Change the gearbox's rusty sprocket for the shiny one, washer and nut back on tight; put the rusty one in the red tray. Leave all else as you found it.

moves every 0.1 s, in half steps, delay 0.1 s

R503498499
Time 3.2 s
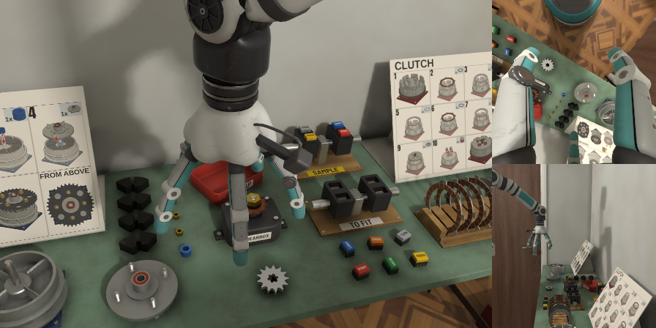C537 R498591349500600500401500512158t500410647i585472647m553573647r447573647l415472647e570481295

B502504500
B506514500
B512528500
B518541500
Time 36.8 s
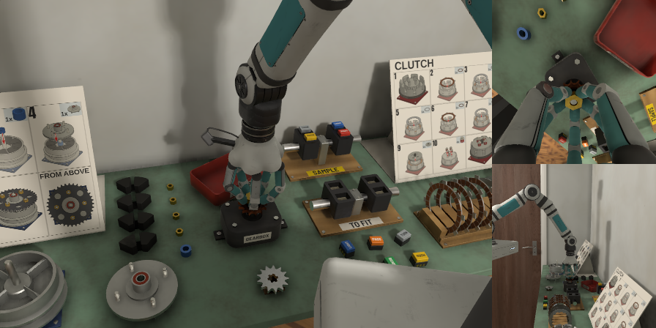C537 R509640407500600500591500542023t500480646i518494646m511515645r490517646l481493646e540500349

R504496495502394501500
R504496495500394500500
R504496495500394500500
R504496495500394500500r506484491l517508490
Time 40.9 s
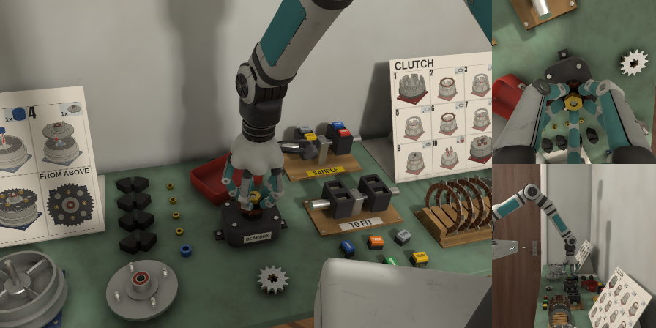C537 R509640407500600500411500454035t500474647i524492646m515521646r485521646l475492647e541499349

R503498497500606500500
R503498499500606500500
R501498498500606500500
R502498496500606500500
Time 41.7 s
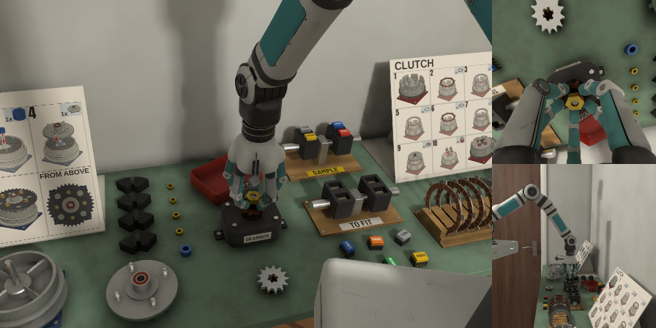C537 R509640407500600500454500589036t500474647i524492646m515521646r485521647l475492647e541499349

R501496498500606500500
R501498498502606501500
R503498497502606501500
R502498496500606500500
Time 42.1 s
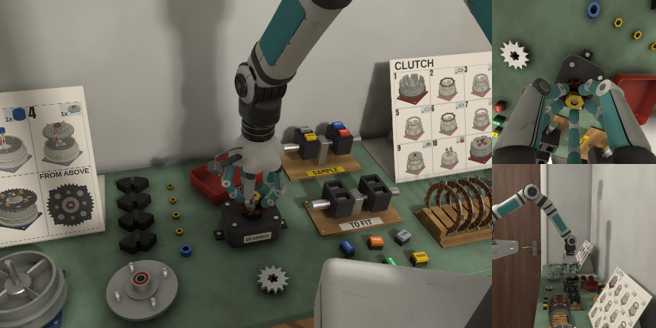C537 R509640407500600500531500595036t500474647i524492646m515521646r485521647l475492647e541499349

R502498496499606502500
R501498498499606502500
R503496499500606500500
R503498499500606500500
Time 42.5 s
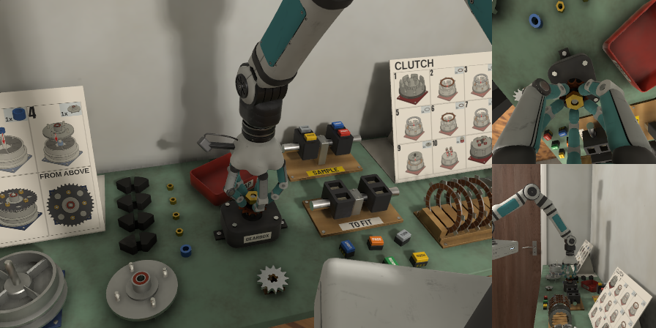C537 R509640407499600500589501545036t500474647i524492646m515521646r485521647l475492647e541499349

R501498498500606500500
R502498496500608500500
R502498496500606500500
R503498499500606500500
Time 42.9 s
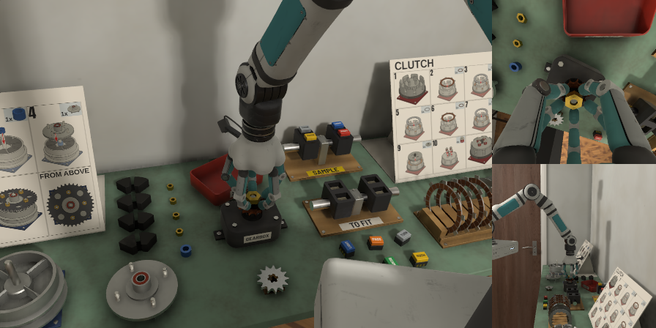C537 R509640407500600500595500468036t500474647i524492646m515521646r485521647l475492647e541499349

R503498499500578500500
R501498498500536500500
hold
hold
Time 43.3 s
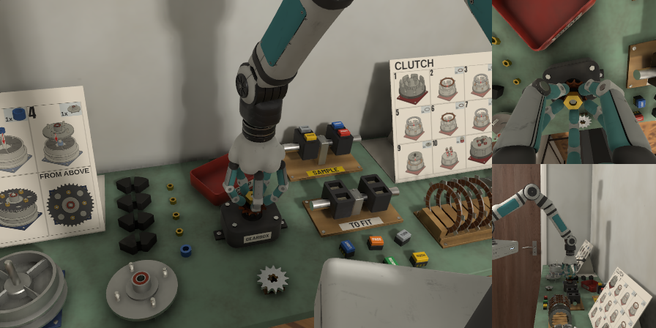C537 R509640407500600500564500423036t500474647i524492646m515521646r485521647l475492647e541499349

Rl501501499
Rt500504500i497501500m498498500r502497500l505502499
Rt500507500i494502501m496495501r504494500l506502500
R503496497500496500500t500510500i491503500m494492500r506491500
R503498497500494500500t500500499i495501500m497496500r503495500l505501500
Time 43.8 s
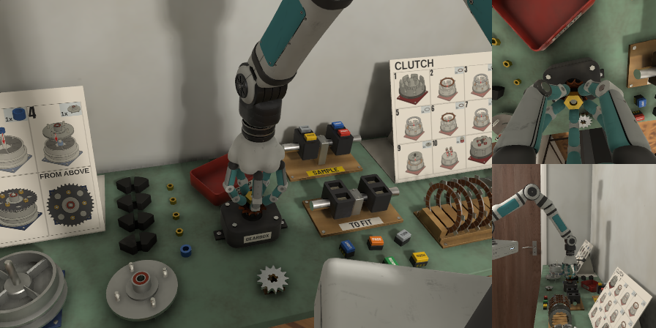C537 R509640407500600500564500423031t500477647i522493647m514520647r486519647l479493647e541499349

R503498497500488500500t500499499i499500499m497495499r501499499l501500499
R502500496500476500500t500508496i493502496m497495497r505494496l507502496
R502498496502444501500t500516494i484505491m492488492r510488491l515506491
R501498498502412501500t500521490i475507485m488482486r514481486l523508486
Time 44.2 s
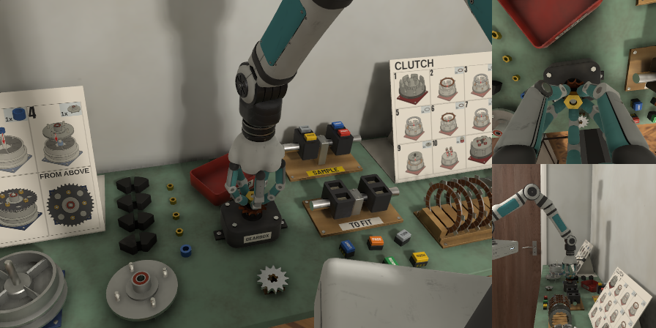C537 R509640407500600500572500430025t500477647i520494647m511516647r488515647l480493647e541499349

R502498496500396500500t500521489i473506484m487480485r515480485l523508486
R503496497500394500500
R503496497500394500500t500519490
R502496496500394500500
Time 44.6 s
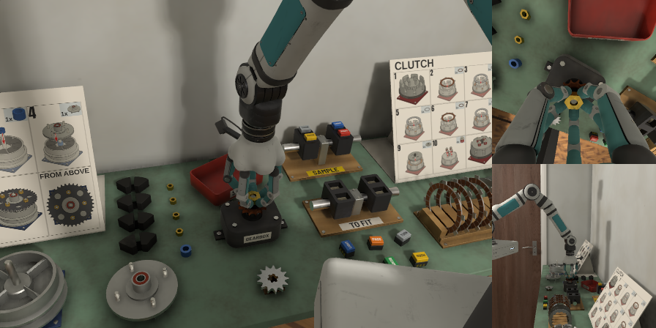C537 R509640407500600500600500494021t500480647i520496647m510515646r489514646l482494646e541499349

R502496496500394500500
R502496496500394500500
R502496496500394500500i473503484m488479485
R502496496501394498500
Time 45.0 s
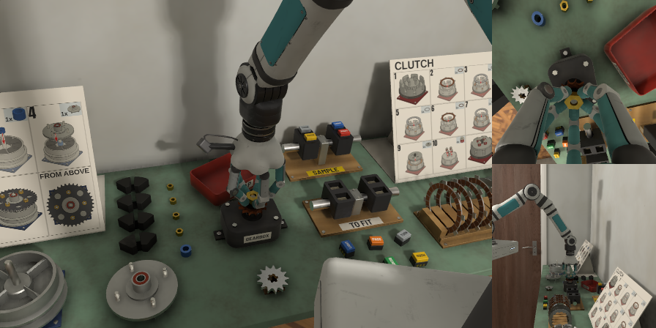C537 R509640407499600500575500566022t500480647i520496647m510515646r490514646l482494646e541499349

R502496495501394498500
R502496495500394500500
R504496495500394500500
R504496495500394500500
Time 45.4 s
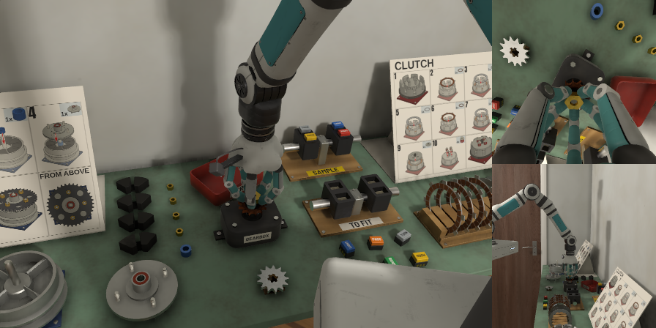C537 R509640407500600500506500600022t500480647i520496647m510515646r490515646l482495646e541499349

R502496495500394500500
R504496495500394500500
R504496495500394500500
R504496495501394498500i473502484l521506487
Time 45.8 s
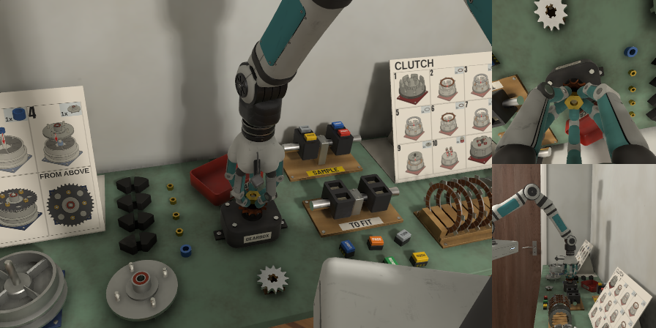C537 R509640407499600500434499575022t500480647i520496647m510515646r490515646l482495646e541499349

R504496495501394498500
R504496495500394500500
R504496495500394500500
R504496495500394500500
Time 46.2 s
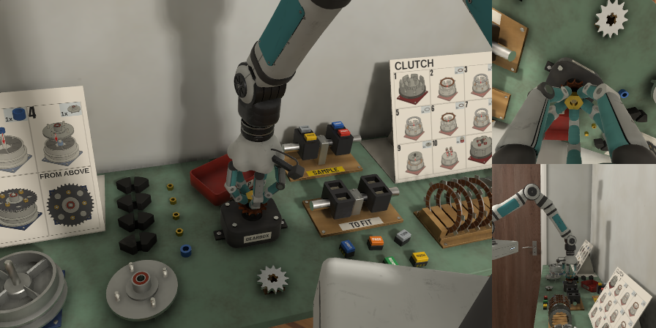C537 R508640407500600500400500506022t500480647i519496647m510515646r490515646l482495646e541499348

R504496495500394500500
R504496495500394500500
R506496496500394500500
R505496498500394500500i472501484m489478485r515481485
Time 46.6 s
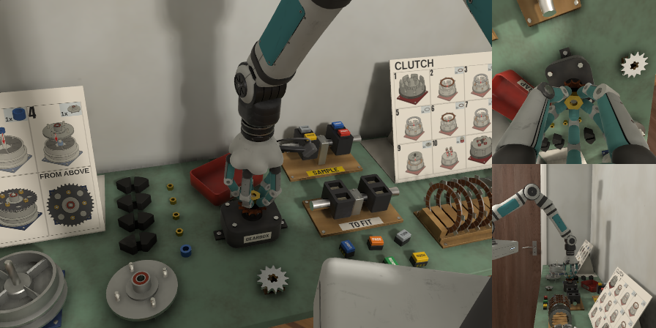C537 R508640407500600500425500434022t500480647i519496647m510515646r489515646l482495646e541499348

R505496498500394500500
R503498497500394500500
R503498497500394500500
R503496497500422500500
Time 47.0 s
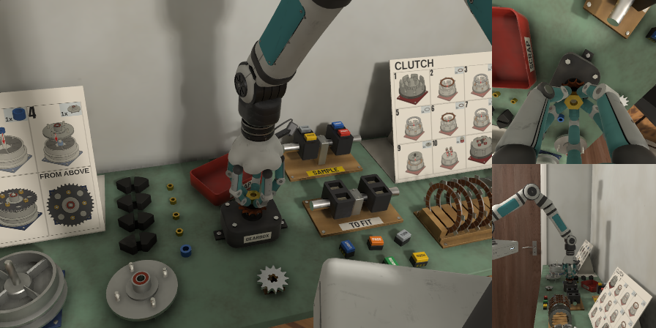C537 R509640407500600500494500400022t500479647i519495647m511515646r490514646l482495646e541499348

R503492499502464501500
R503490499t501520489m488480486r513482487l521506487
R503486499
R503488497
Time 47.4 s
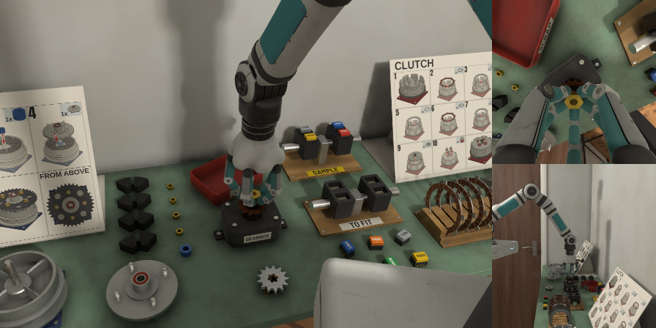C537 R509639407500600500529501404021t500479648i520494647m511514646r491514646l482494646e541498348

hold
hold
hold
hold
R501490498
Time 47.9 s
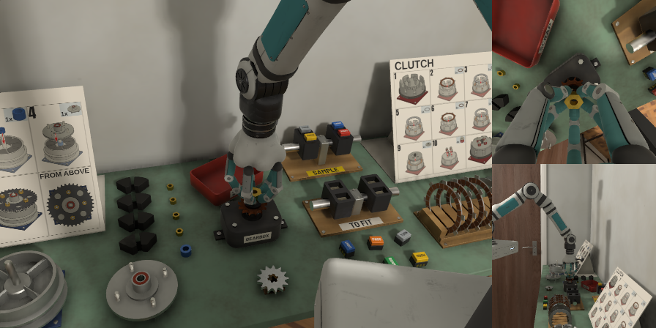C537 R509638407500600500529500404021t500479648i520494647m511514646r491514646l482494646e541498347

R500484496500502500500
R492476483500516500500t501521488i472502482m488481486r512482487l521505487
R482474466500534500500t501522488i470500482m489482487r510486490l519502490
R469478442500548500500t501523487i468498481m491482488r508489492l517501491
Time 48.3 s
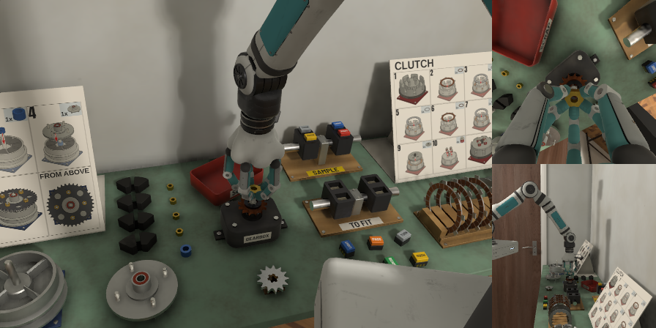C537 R508634405500600500521501402018t500477648i522497648m509513645r493510644l485496644e541496346

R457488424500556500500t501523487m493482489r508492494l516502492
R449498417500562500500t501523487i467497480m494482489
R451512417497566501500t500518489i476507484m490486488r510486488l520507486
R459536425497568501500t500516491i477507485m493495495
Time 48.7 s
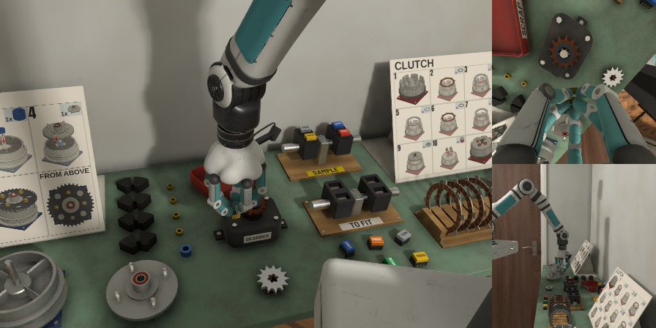C537 R498633389500600501478501402001t500490642i516491646m504500637r495511644l483496646e537491338

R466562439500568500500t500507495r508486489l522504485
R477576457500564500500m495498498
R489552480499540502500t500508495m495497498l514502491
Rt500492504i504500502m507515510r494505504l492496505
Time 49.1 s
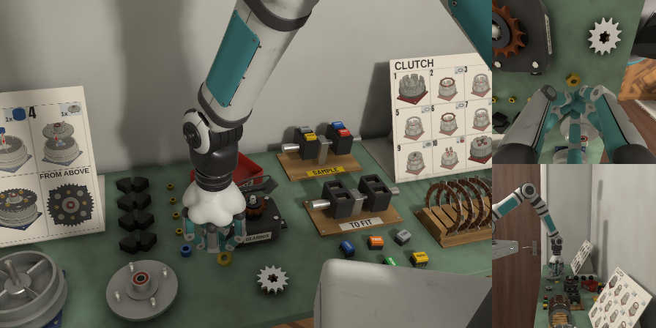C537 R491646378501600500437500423000t500490642i513495644m503500636r496509642l491498642e529496337

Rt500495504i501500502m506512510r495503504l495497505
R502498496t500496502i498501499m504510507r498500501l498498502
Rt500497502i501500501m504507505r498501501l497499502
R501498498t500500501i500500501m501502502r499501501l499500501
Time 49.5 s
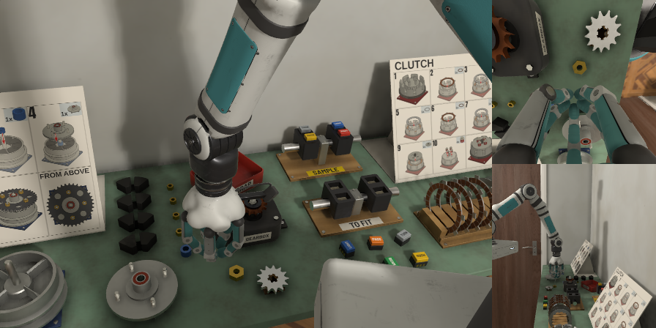C537 R491647378500600500435500424011t500485645i513496645m508510645r492511645l487496645e528498338

R504488502t500498502i503499502m502503502r498503502l497499502
R505474502t500494501i507498501m505506501r495507501l493498501
R509458508t500488500i512496500m507510500r493510500l489496500
R516448518t500489500i511496500m507510500r493510500l489496500
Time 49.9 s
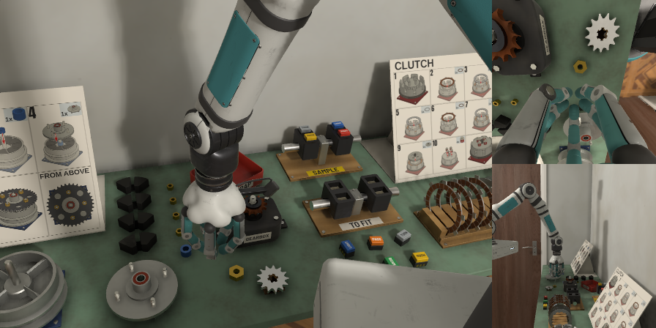C537 R491644379500600500435500424021t500481647i518494647m511515647r489515647l482494647e529496337

R516452524i508497500
R514464522t500497500
R510480513
R505490504
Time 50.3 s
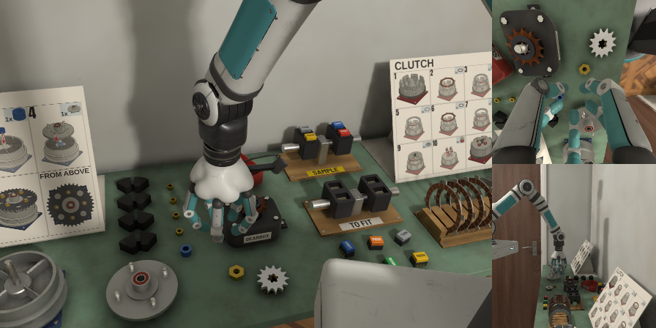C537 R494635383499600500435499424041t500471647i527491647m517523647r483523647l473491647e534491336

hold
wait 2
Rt500495501i507498502m503504501r497504501l492498502
Rt500478505i522493505m513518505r487517505l475492506
Rt500460504i561481498m525535504r475535504l439480498
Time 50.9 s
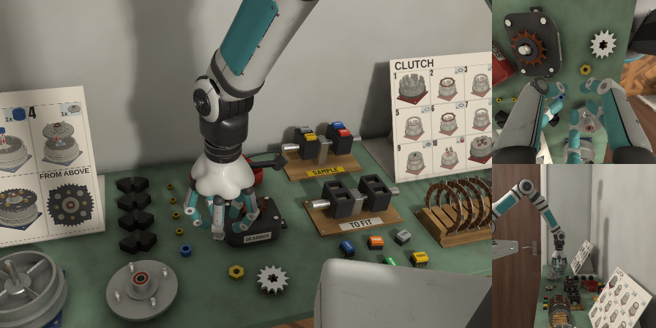C537 R494635384500600500435500424043t500470647i528491647m517524647r483524647l472491647e534491336

Rt500451500i569478488m530541500r469543499l432478488
Rt500459495i555482484m525534495r475534495l446483483
Rl472491485
Ri513496491l487496491
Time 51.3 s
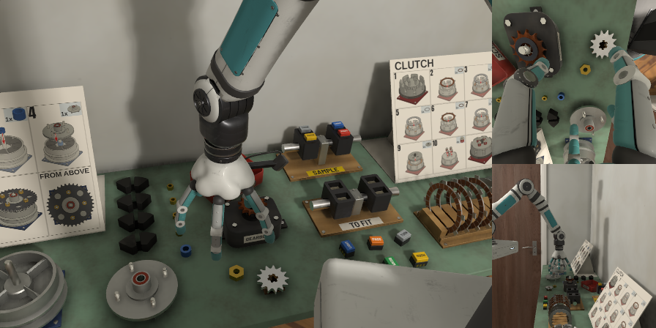C537 R494635384500600500435500424143t500420650i594470643m546564650r453565650l405469643e534491336

Ri510497491l490497492
Ri509497492l491497493
Rt500503500m499500500
R504498500500506500500t500508500m497497500r502497500
